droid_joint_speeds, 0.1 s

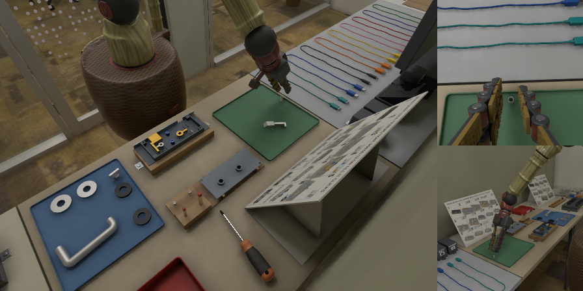R joints -7 -2 62 82 56 40 -116, 558 214 889, 12 55 -83, 98 -21 0, 22. Torso joints 190. Base. Camera 826 -517 1479, -39 50 -77, 80 60 -1

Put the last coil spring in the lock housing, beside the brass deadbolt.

[0.01, 0.10, 0.12, -0.10, 0.11, -0.06, -0.15, 0.83, 0.000, 0.000, 0.000, 0.00]
